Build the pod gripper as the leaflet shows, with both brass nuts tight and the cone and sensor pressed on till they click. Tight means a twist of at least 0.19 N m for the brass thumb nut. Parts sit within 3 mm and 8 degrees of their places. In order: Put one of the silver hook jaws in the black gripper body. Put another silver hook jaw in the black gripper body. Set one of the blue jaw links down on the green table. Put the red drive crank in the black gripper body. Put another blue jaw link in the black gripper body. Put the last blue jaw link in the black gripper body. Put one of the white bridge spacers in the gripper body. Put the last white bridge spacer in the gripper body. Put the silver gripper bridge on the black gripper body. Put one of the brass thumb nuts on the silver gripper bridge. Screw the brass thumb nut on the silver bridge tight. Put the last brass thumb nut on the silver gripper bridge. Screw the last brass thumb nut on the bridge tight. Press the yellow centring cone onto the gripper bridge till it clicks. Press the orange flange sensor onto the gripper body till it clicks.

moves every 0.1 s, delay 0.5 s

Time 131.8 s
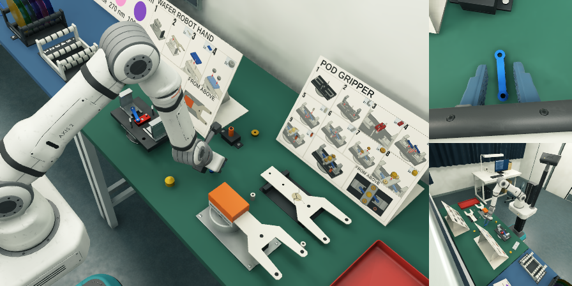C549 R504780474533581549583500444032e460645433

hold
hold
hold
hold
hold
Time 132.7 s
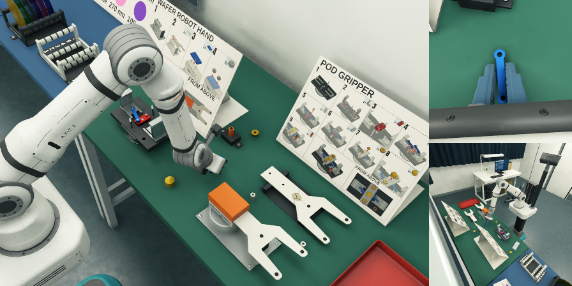C549 R504782474533581549583500444010e461645434

R496474497501499498500
R494466500502497497500
R489459505503494497500
R481456511503491497500
R472459517503487497500
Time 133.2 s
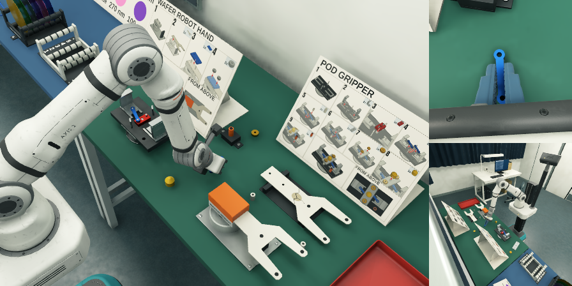C549 R504780474533581549583500444009e459643433

R466465521503483498500
R464473524502481499500
R463480525501481500500
R463486525500481500500
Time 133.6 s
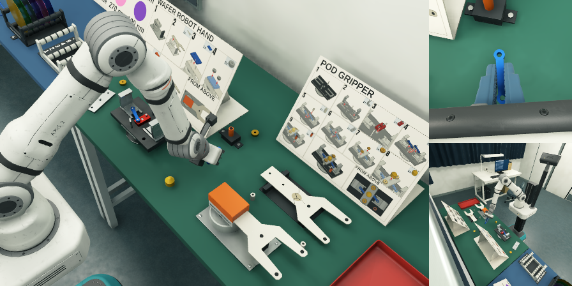C549 R500765474533578553586498449009e449630428

R463491524500481501500
R464494524500481501500
R465496524499481501500
R466498523498481501500
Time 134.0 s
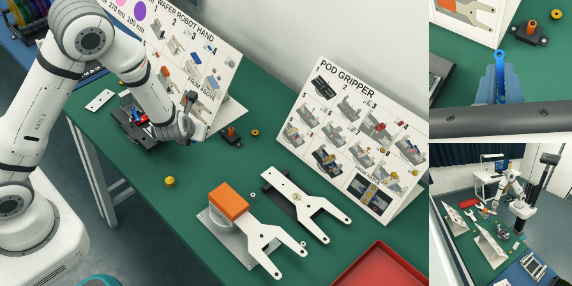C549 R486751484522575562596496471009e438622428

R467500521498481501500
R467503520497481500500
R469507519496481500500
R475517515496485501500
